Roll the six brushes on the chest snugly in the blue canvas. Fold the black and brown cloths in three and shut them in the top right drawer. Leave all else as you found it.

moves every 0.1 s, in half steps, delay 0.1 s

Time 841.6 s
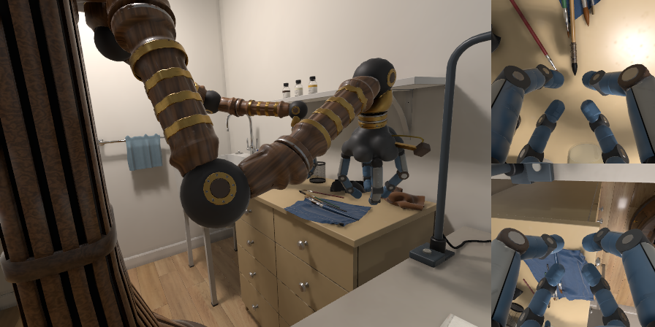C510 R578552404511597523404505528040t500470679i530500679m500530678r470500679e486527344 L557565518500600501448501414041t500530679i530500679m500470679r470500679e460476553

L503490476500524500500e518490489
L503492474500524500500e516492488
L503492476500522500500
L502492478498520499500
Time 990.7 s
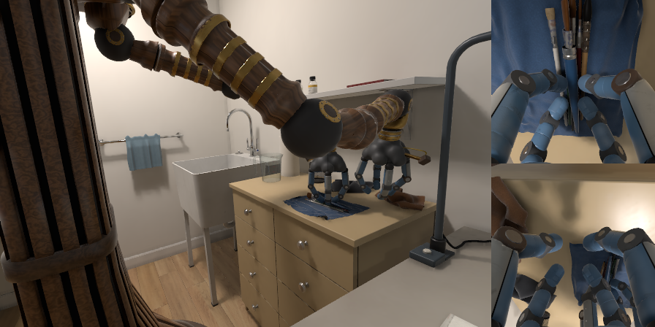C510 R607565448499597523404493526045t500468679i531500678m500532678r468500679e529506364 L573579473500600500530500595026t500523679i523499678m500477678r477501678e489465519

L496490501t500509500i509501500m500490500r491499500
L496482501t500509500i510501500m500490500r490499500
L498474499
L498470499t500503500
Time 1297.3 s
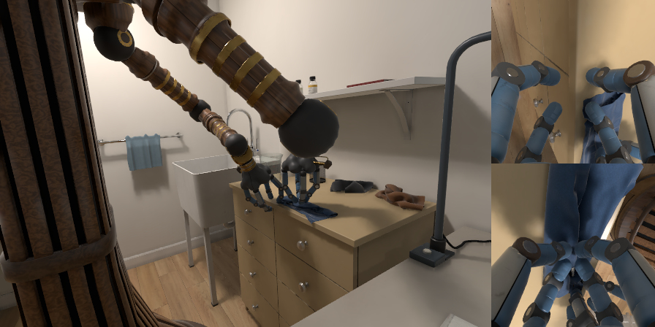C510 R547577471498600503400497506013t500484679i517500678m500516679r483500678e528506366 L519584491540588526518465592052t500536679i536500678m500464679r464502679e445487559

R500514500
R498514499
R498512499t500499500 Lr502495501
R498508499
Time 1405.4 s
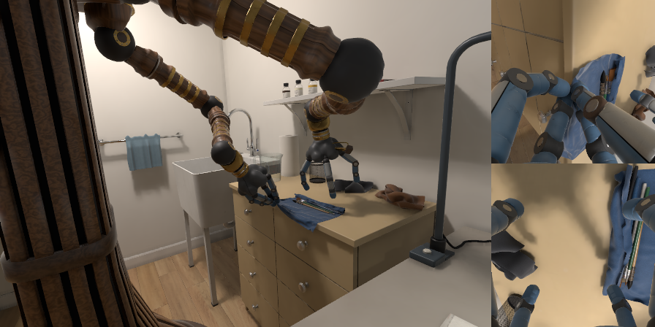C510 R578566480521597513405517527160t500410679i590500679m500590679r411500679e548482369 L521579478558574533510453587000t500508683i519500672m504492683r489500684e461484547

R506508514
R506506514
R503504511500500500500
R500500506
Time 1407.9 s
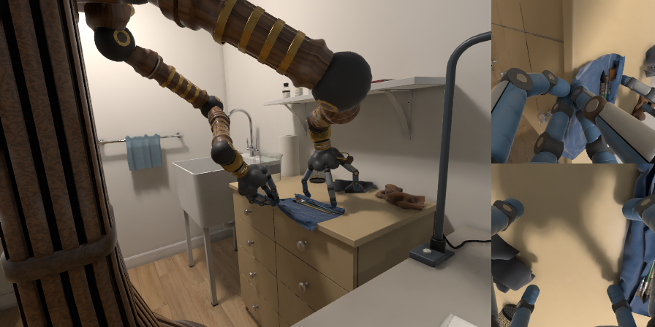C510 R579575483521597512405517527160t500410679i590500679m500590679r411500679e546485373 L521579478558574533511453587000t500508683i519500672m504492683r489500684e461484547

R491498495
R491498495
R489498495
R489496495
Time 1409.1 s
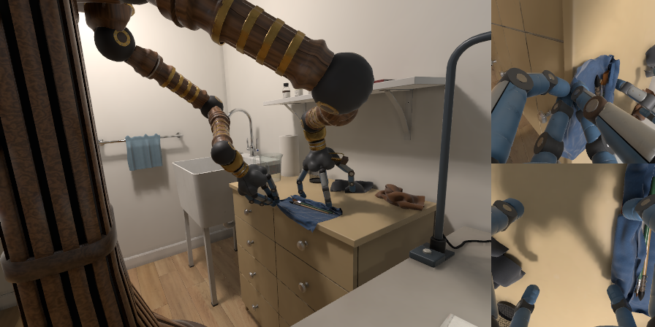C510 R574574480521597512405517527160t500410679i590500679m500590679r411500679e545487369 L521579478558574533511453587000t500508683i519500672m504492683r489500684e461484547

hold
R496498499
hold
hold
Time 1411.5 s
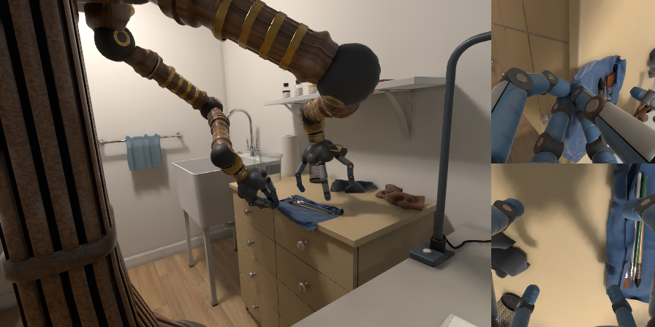C510 R573567480521597512405517528160t500410679i590500679m500590679r411500679e547483368 L521581478558574533510453587000t500508683i519500672m504492683r489500684e460485546

hold
hold
R497498497t500507500i496500500m500498500r504500500 Lt500480489i501500500m496525486r527500485
R497498495t500513500i491500500m500492500r509500500 Lt500494496i507500503m496510494r512500492
R495498494t500514500i488500500m500489500r512500500 Lt500516499i517500506m496483499r486500497
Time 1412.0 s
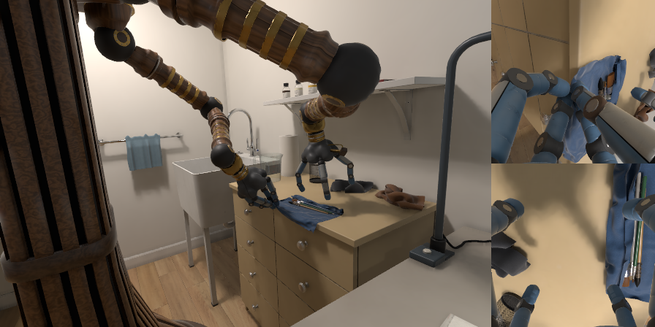C510 R573567479521597512405517527151t500417679i586500679m500588679r414500679e547483368 L521581478558574533511453587000t500509683i520500672m504493682r489501684e460485546

R495500494499500498500t500507500i488500500m500489500r512500500 Lt500530498i522500507m496467499r470499496
R494500492i488500500m500489500r512500500 Lt500534496m496463498r468499496
R495500490t500501500i488500500m500489500r512500500 Lt500522497i510500502m499469497r475500498
R495500490t500504500i488500500m500488500r512500500 Lt500508497m500487497r489500499
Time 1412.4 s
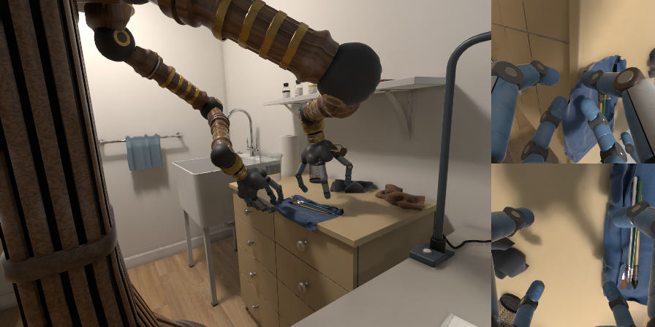C510 R572567478522597512406518527132t500424679i573500679m500575679r427500679e547483366 L521581478558574533510453587056t500540680i540500679m500464681r463500679e460485546

R495502488499500498500t500507500i488500500m500488500r512500500 Lt500501500m500497499r497500500
R494502486t500510500i488500500m500488500r512500500 L496500499
R494502486499500498500t500512500i488500500m500488500r512500500 L492500498r501500500
R494500486t500512500i488500500m500488500r512500500 L489500495
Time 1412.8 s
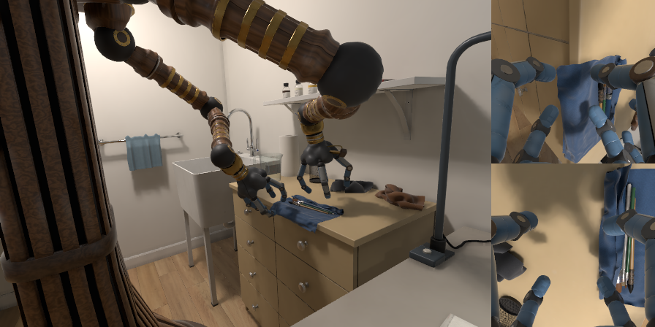C510 R572568474523597511406520527105t500435679i557500679m500559679r443500679e546484364 L520581477558574533510453587066t500543679i543500679m500457679r457500679e460486546

R494500486499502498500t500512500i488500500m500487500r512500500 L487502494
R492502485499502498500t500512500i488500500m500487500r512500500 L487502494
R492502485499500498500t500513500i488500500m500487500r512500500 L487502494
R492502485499500498500t500513500i488500500m500487500r512500500 L489500495
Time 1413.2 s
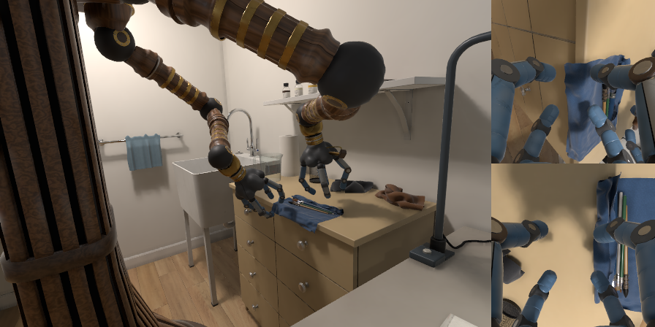C510 R571568471525596510406521528074t500451679i543500679m500544679r458500679e545484361 L518582476558574533510453587066t500543679i543500679m500457679r457500679e460487545

R494502484t500513500i495500500m500492500r505500500 L490500497
R494502484499500498500t500512500i495500500m500494500r505500500 L494494500499500502500
R492502485499500498500t500502499i496500499m500495498r505500499 L496488501
R491502487499502498500t500505497i488500496m500488496r512500496 L497482503497500503500
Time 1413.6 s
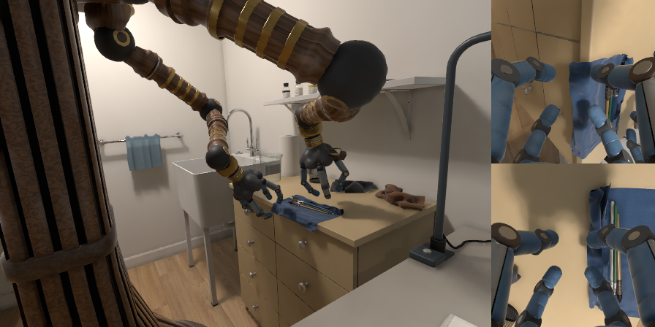C510 R570569468527596510407523528052t500464679i536500679m500536679r464500679e545485358 L517581475558575533511453588066t500543679i543500679m500457679r457500679e460487546

R494502486499502498500t500502499i498500499m500498499r502500499 L498478506496500505500e504478516
R494502486499500498500t500507499i495500498m500494498r505500498 L498474506496500507500
R492502485499500498500t500509497i491500496m500491496r508500496 L498472506495500509500
R492502485t500511496i487500494m500486494r513500494 L500470506495500509500
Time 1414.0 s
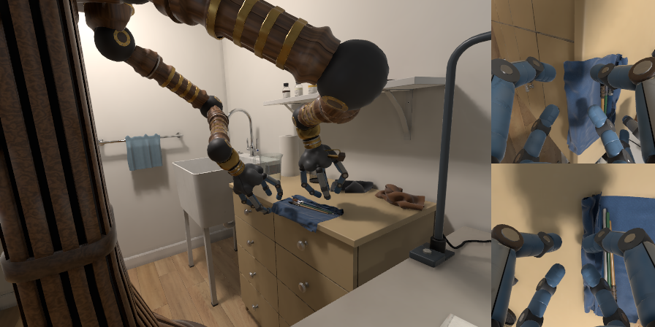C510 R569570464528595509407525528036t500471677i527500676m500526676r473500676e544485355 L517576477554579530513456589066t500543679i543500679m500457679r457500679e460482549

R492502483499500498500t500496502i506500503m500507503r494500503 L502470507495500509500
R494502484 L504476509495498511500
R494500486499502498500m500512505 L504482507495500511500
R492502485 L505490506495500509500
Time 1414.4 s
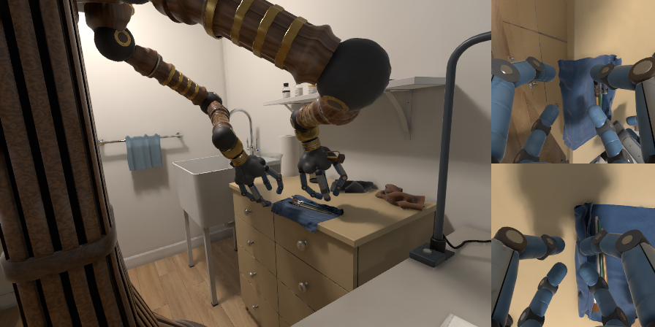C510 R568571461530595508408527529045t500467678i532500678m500532678r469500678e543485352 L518571478547584527516461591066t500543679i543500679m500457679r457500679e459478553

R492502485499500498500 L508494507497498510500
R494502484499500498500 L512498508497498510500
R494502484499500498500 L512498508497498510500
R492502485499500498500 L516498509499498510500
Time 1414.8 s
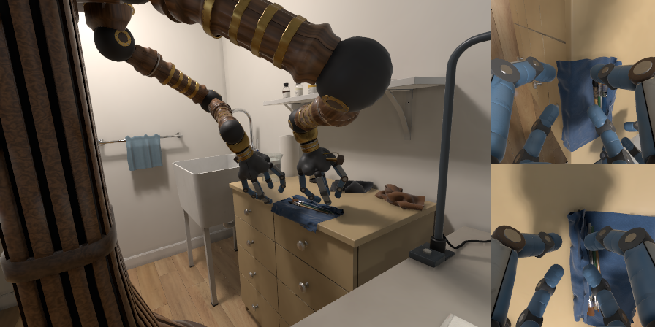C510 R567572457531595507408528529046t500467679i533500679m500533679r468500679e542486349 L520571479541588526518464592066t500543679i543500679m500457679r457500679e460476554

R491500487 L520498510499498510500
R493500488499502498500 L522498511497498510500
R495502488 L524500511497498512500
R495502490 L526498512499500510500
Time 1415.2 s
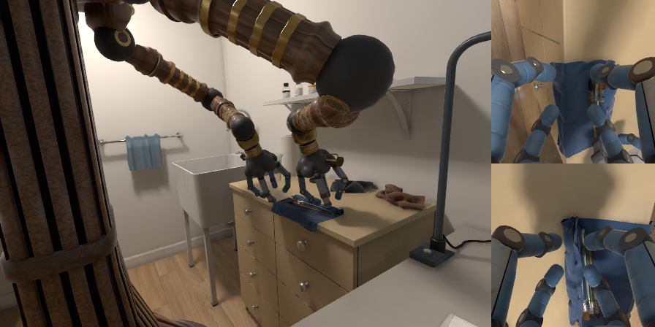C510 R566572454533594507409530529046t500467679i533500679m500533679r467500679e541486347 L524571481534591526519467592066t500543679i543500679m500457679r457500679e462474554

R495500490498500499500 L530498513499500510500
R494500492499500498500 L531500513499498510500
R495500494 L533500516497498510500e517486491
R497500495 L531500513498498508500
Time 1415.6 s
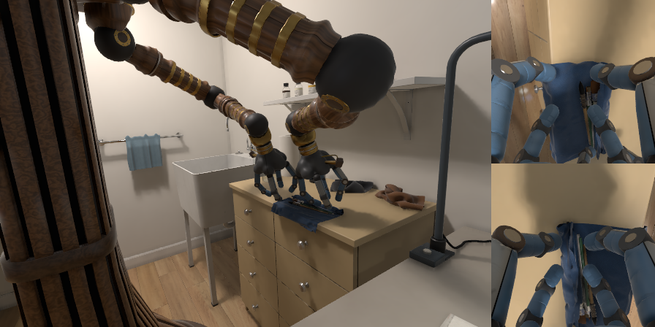C510 R566573452534594506409531529046t500467679i533500679m500533679r467500679e540486346 L532571484525594525521470593066t500543679i543500679m500457679r457500679e465471552

R497498495 L528500512500498508500
L524502509498498506500
L522500509499500504500
L517500507499500504500
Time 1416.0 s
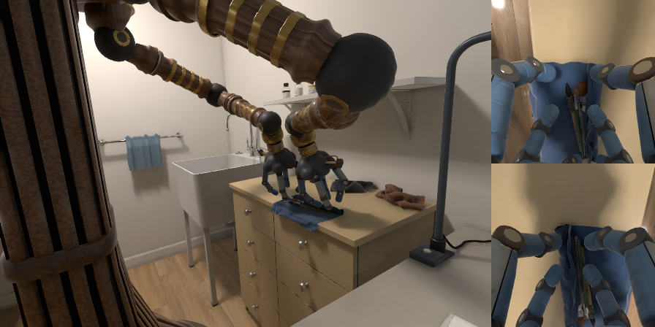C510 R566573452534594506409531529046t500467679i533500679m500533679r467500679e540486345 L537572486520595525521471593066t500543679i543500679m500457679r457500679e468470550

L511498505
L505500504499500502500
hold
L498498501
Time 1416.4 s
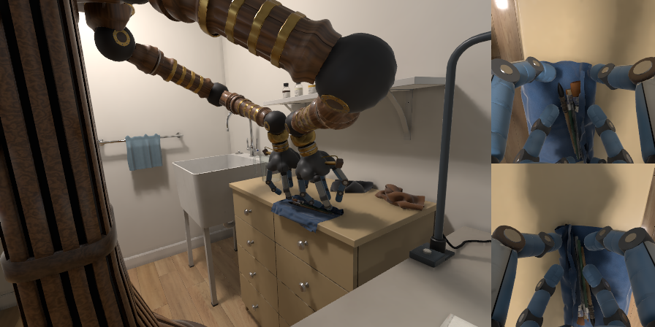C510 R566573452534594506409531529046t500467679i533500679m500533679r467500679e540486345 L540572487518595524522472594066t500543679i543500679m500457679r457500679e469470549

hold
hold
hold
R498502501t500496500i505500500m500505500r495500500 L498502501t500503500i503500500m500497500r497500501
R498506499498500501500 L498506501
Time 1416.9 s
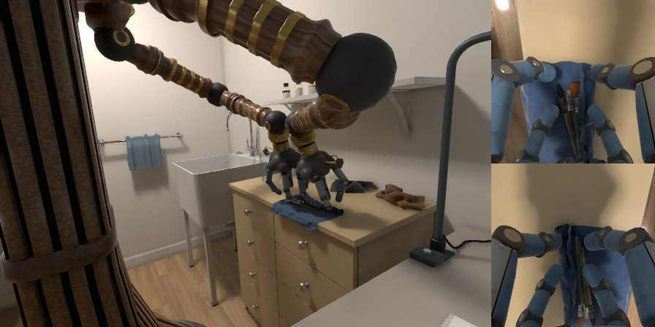C510 R566573452534594506409531529048t500466679i534500679m500533679r467500679e540486345 L540572487518595524522472593067t500544679i543500679m500457679r457500679e469470549

R500510500497500503500 L498510501r497500500
R502512501497500503500 L497512503499500502500
R500514500497500503500 L497514503
R500514500499500504500 L499514502498500501500
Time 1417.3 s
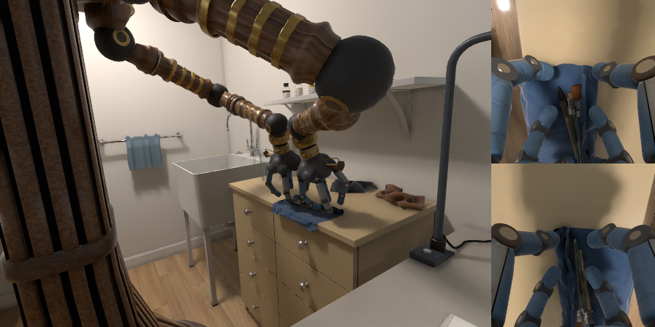C510 R566576451531595504409529528055t500463679i538500679m500537679r463500679e540486347 L540575488517596524522473594072t500546679i546500679m500454679r454500679e468471548

R499512502498500506500 L499514502
R502512501 L499512502
R500510500497500503500 L497510503499500502500
R498508499 L497508503
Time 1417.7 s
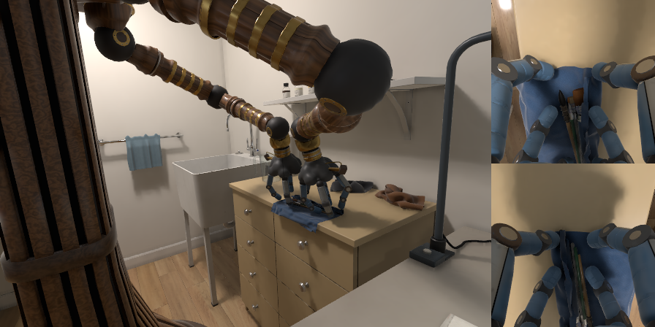C510 R567579451528596502408526528055t500463679i538500679m500537678r463500679e541487349 L540579488515596523523474594071t500546679i546500679m500455679r454500679e468473548

Lm500499500
Rm500501501 L498502501
hold
Lm500498501
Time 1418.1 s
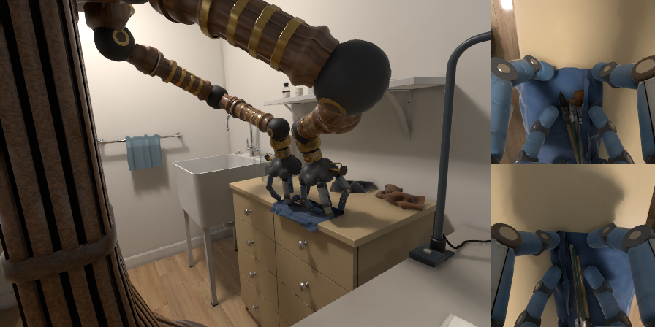C510 R567579451527596502407526528053t500463679i538500679m500536678r463500679e541487349 L540579488515596522523474594071t500546679i546500679m500455678r454500679e468473548

Rt500502500i498500500m500500501r502500500 Lt500496500i497500500m500501501r503500500
R498500501501500496500t500504500i495500500m500497501r505500500 L496502499503500497500t500495500i495500500m500504501r505500500
R493500502502500494500t500504500 L495502496504500495500
R491500502504500495500t500505498i492500497m500494498r508500497 L493502494504500495500t500495498i493500498m500506499r506500498
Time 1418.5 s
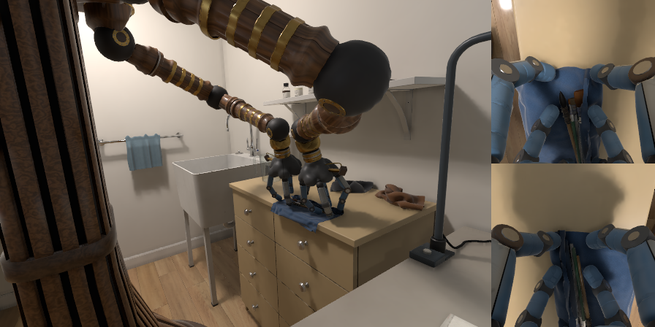C510 R566580452529596503408527528045t500467679i533500679m500532678r467500679e540488349 L540579487517596523522473594062t500541679i541500679m499460679r458500679e468473547

R494500500504500495500t500511496i484500493m500485494r516500493 L495500494504500495500t500499500i499500500m501500501r501500500
R496500501t500514494i480500491m500481491r520500491
Rt500510496i486500494m500486494r514500494 Lm501497501r499500501
Rt500491504i512500506m500512506r488500506 L498500501501500498500m500496501
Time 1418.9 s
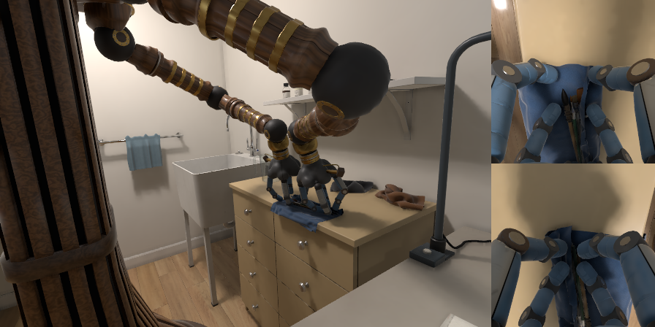C510 R566580452531595504408529528016t500480673i516500671m500515671r485500671e539488348 L540579487519595525522471593059t500540679i540500679m500462678r459500679e468474547

hold
Lm500496501
Lm500495501
Rm500505501
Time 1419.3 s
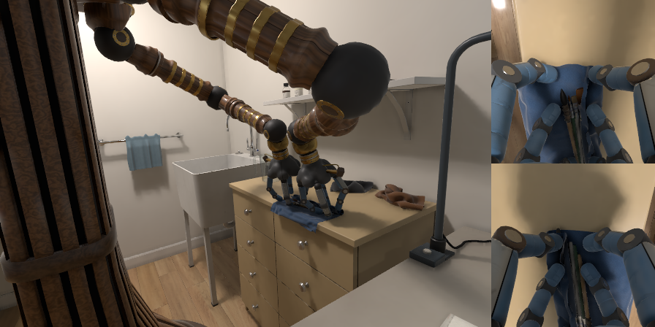C510 R566580452531595504408529528042t500467679i532500679m500529678r468500679e539488347 L540579487519595525522471593060t500541679i541500679m500461678r459500679e468474547

L498498501m500495502
Rt500501500i499500500m500503501r501500500 Lt500498500i499500500m500496502r501500500
R496498501501500498500m500501501 L496500499501500498500t500495500i495500500m500503501r505500500
R492498500502500494500t500507497i489500496m500492497r511500496 L493500494504500495500
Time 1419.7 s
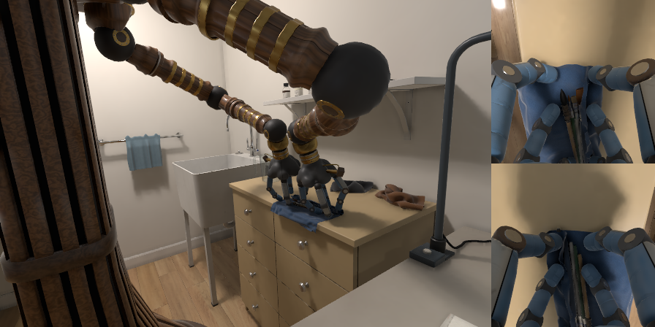C510 R565580452532595505409529528042t500468679i531500679m500530678r469500679e539488347 L540579487520595525521471593056t500537679i538500679m500462679r461500679e468474547

R490498499505500491500t500513494i481500491m500483492r519500491 L494500492504500493500t500497499i496500499m500503499r504500499
R491498502505500491500t500515493i478500489m500479490r522500489 L494502492504500493500t500499500i499500500m500501500r502500500
R494498500t500511495 L495500496504498495500i499500500m500501501
R496500501501502498500t500492505i513500507m500512507r487500507 L496500499
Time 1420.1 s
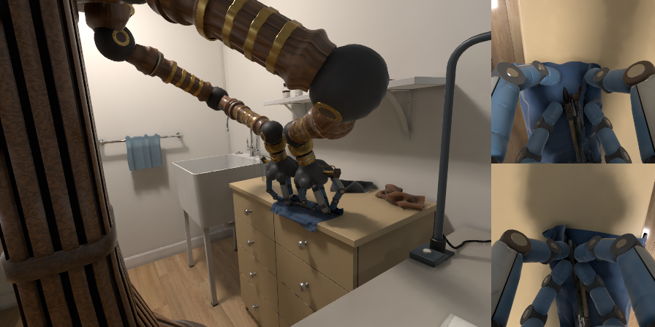C510 R564580452536593507410533529009t500484672i511500669m500512670r489499669e538489346 L539579485524593528520467592050t500536679i536500679m500466678r464500679e468475546

Ri517500510m500516509 Lm500499501
R498498501t500490506 L498500501
Rr494500503 Lm500497501
R496498501501500498500t500503500i497500500m500498501r502500501 L498500501501500498500t500495500i496500500m500502501r504500500
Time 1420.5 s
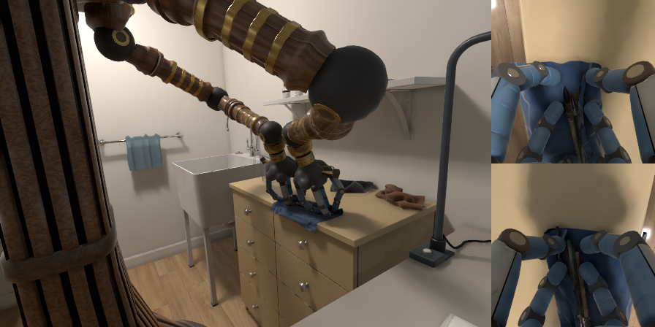C510 R564580452537593507411533530035t500472679i528500679m500527678r473500678e538490346 L539579485524593528519467592049t500535679i535500679m500466678r464500679e468475546

R494500500502500494500t500504498i494500497m500496498r504500498 L497500497504500495500i495500500m500503501r505500500
R492500500505500491500t500501500i499500500m500501501r500500501 L495500494505500491500t500498499i498500499m500501500r502500499
R492500500505500489500t500501500i499500500m500499500r502500500 L493500494505502491500t500494497i491500496m500508497r509500496
R492498500505500491500t500506497i491500496m500491496r509500496 L495500494504500493500t500499500i499500500m501500501r502500500
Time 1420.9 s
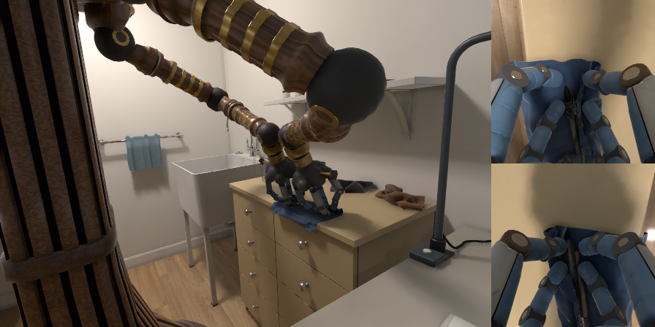C510 R564580452542590509412537531030t500475678i525500678m500524678r474500679e536491344 L539579484529591530518464592041t500531678i530500678m500470678r469500678e468476546

R494498500504500495500t500499500i501500500m500502501r500501500 L497500497504500495500t500500501
Rt500500501i499500500m500501500r501500500 Lm500497502
Rt500504498i494500497m500494497r507500497 L498498501m500497501
Rt500512494i483500491m500483491r517500491
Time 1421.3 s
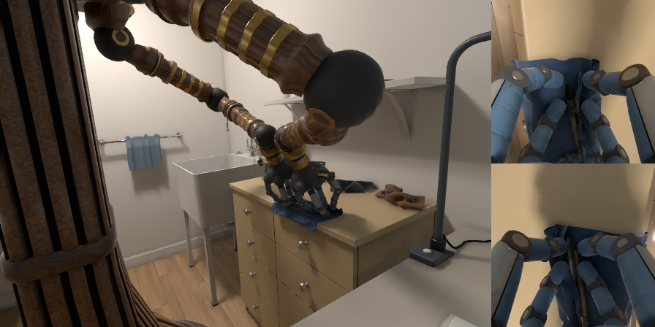C510 R563580452544589511413539532020t500479676i518500675m500519675r482500676e535492343 L539579484531590531517462591039t500530679i530500679m500472678r470500679e468476545

Rt500501501i501500502m500501502r499500502 Lt500498500i498500500m500500501r502500500
R494500500502500494500t500497504i505500505m500505505r495500505 L496500499503500497500t500495500i496500500m500503501r505500500
R492500500505500489500t500496505m500506506 L495500496505500491500
R489500501508500488500t500501500i499500500m500499500r501500500 L493502494505500489500t500496498i494500498m500505498r506500498
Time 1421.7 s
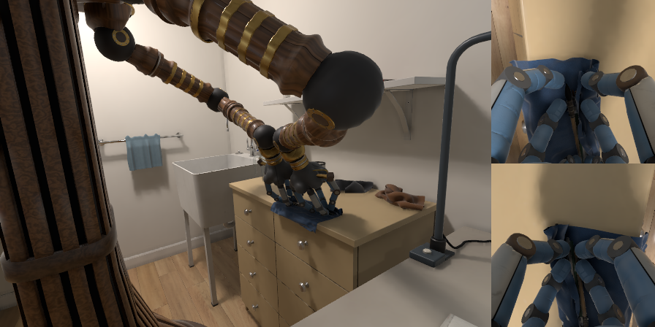C510 R563580452547587512415541532021t500479679i519500678m500520678r481500678e534493342 L538579484533588533516460590032t500526679i527500679m500474679r473500679e468477544

R491500502508500488500t500508496i489500495m500490495r512500494 L493502494505500489500t500491496i486500494m500513494r514500494
R494500500t500501500i500500501m500500501r500500501 L495500496504500493500t500500501i499500500m500499500r500500501
R496498501501500496500 Lt500502502i503500502r497500502
Ri506500503
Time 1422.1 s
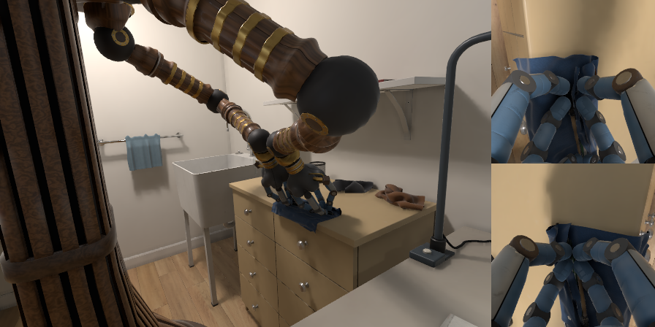C510 R562580452552584516417545534015t500482678i516500678m500516678r484500678e532494340 L538579483538586535514457589026t500524679i522500677m500478677r477500678e468478544

R496500501r497500501
Lt500501500
Lm500498501
Rm501502501
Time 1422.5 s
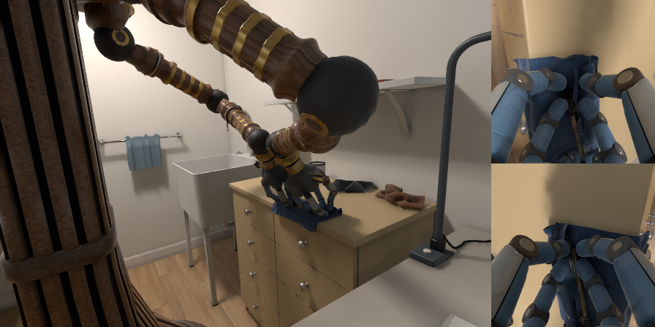C510 R562580452552584516417544534017t500481679i519500679m499518678r481500679e532494340 L538579483538586535514457589030t500525679i525500678m500476678r475500679e468478544

Rm501503501 Lm501498502
hold
hold
Rm501503501 Lm501497501
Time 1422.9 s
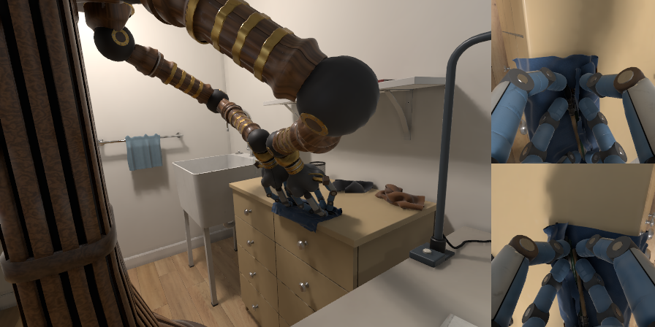C510 R562580452552584516417544534018t500481679i519500679m500518678r481500679e532494340 L538579483538586535514457589030t500526679i525500678m500476679r475500679e468478544

R498498501m501503501
R498492501 L498494501m501496501
R498486499m501503501 L498486501m501496502
R498480499m500501500 L498480501m500498501
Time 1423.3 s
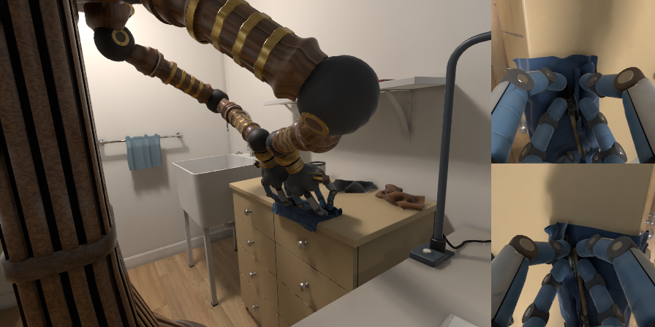C510 R562579452552584516417544534020t500481679i519500679m500521679r481500679e533493340 L538578483538586535514457589033t500526679i525500678m501473679r475500679e468477544

R498478499m500499500 L498478501m500501500
R498480499 L497480503
R498484499 L497484503
R500490500 Lm499501499
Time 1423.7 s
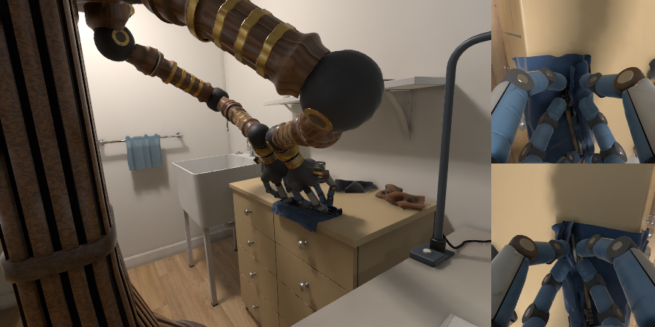C510 R562575452552584516417545534020t500481679i519500679m501520679r481500679e533492340 L538574483538586535514457589032t500526679i525500678m501474680r475500679e468475545

L498496499
hold
hold
R495496496t500497500i504500500m499503500r497500500 L493496502t500503500i504500500m500497500r496500500
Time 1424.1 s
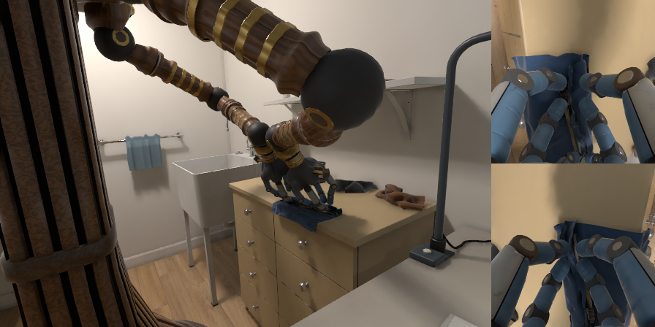C510 R562575452552584516417545534019t500481679i519500679m501520679r481500679e534492340 L538574483537586535514457589032t500526679i525500678m500474679r475500679e469475545

R492492491500498500500t500491500i509500500m499508500r491500500 L488494505t500509500i509500500m500491500r491500500
R491490489502498501500t500486500i514500500m500514500r486500500 L486492506499500498500t500514500i514500500m500486500r486500500
R489488486t500483500i517500500m500517500r483500500 L482490505497502497500t500517500i517500500m500483500r483500500e493490517
R486488483501498502500t500483500i519500500m500519500r481500500 L479488506t500517500i519500500m500482500r481500500
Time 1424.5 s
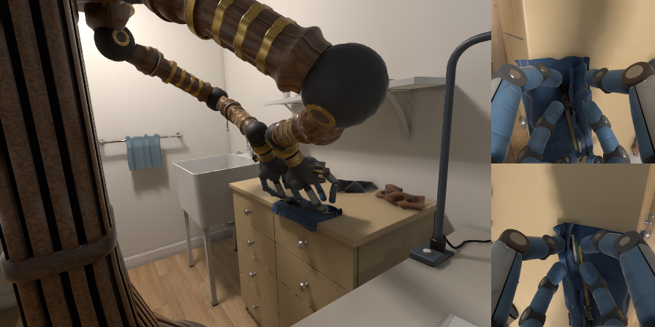C510 R561573449552584517417544534045t500467679i532500678m500532679r468500679e533491336 L535572484539586534514458590058t500540679i538500678m500462679r462500679e467474548

R485488481501498502500t500482500i519500500m500519500r481500500 L479488508499502498500t500514500i516500500m500484500r484500500
R483488478504498501500t500485500i517500500m500516500r483500500 L475490507497502497500
R483490478504498501500 L471490508497502497500
R481492478503496503500 L472492509497504495500
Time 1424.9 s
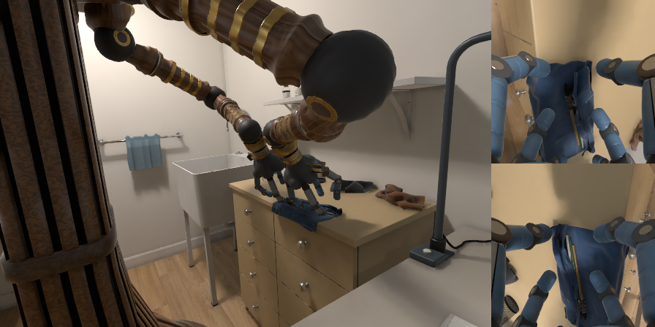C510 R558571445550584520416542533084t500447679i552500678m500551679r448500679e531488330 L530570486541585532515459590087t500553679i553500678m500447679r447500679e463473553

R481492478503496503500 L473494507495504494500
R481494478503498503500m500501500 L473498507495502496500
R482496476503498503500 L474498505497502497500
R483496480503496503500 L475498501497504495500
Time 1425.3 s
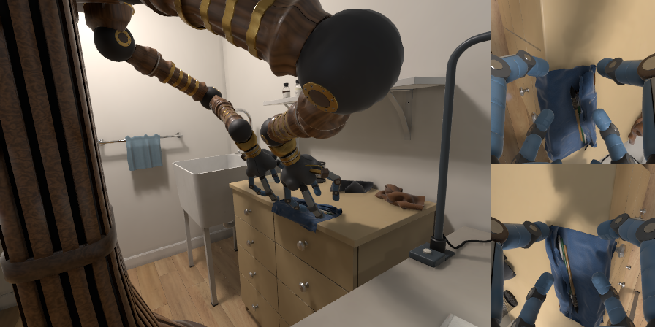C510 R554570440548585523414540532087t500446679i554500678m500553679r446500679e529485323 L525570487545585528516461591088t500553679i554500678m500446679r446500679e459473557

R483498480504498501500 L475500499
R483500480504498499500 L475504499502500494500
R483504480505498497500e476502474 L473510498505500491500
R482510482504500495500 L474514495505500489500
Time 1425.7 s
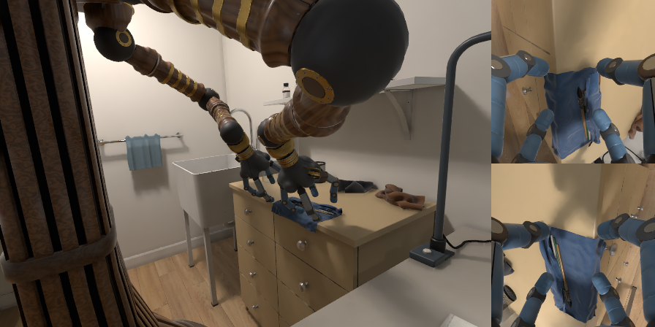C510 R550570435548583527414539532088t500446679i554500678m500553679r446500679e525484316 L520571486550582529515459590088t500553679i554500678m500446679r446500679e456475558

R480516484505500491500 L474518495505500489500
R480522482505500491500 L476524495505500489500
R482526484505500491500 L478526496505500491500
R484526489505500491500 L484526497507500492500
